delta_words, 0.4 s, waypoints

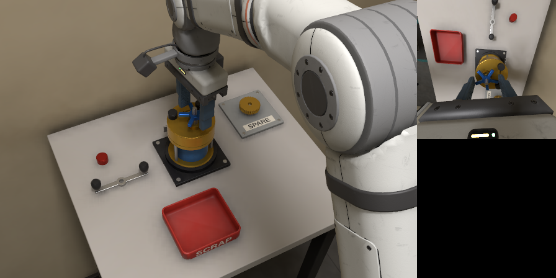R -5 623 579, 0 100 0, -59 0 81, 54. Camera 763, 2 77 64, 100 -3 0

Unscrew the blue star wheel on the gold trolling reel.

R up 1 ccw 55 close 10
